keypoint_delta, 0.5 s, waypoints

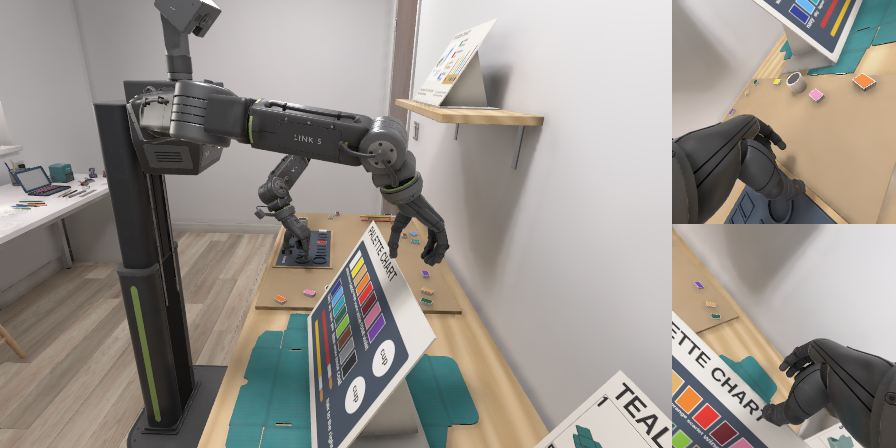R 136 273 582, -16 99 1, 97 15 20, 47, tips 13 9 104, 18 69 105, 3 69 105, -11 69 102, -23 71 91. L -107 493 1022, -7 100 4, -90 -7 43, 30, tips 12 -10 105, 12 -68 105, 6 -37 63, -8 -34 55, -18 -33 50. Base. Camera 563, 1 36 93, 100 -3 0

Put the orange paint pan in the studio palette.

R500500500495499499504501501t500500500i500500500m500500500r500501500l500500500 L467509335525504496506496483t500500500i500500500m500500500l499500499 B500500500
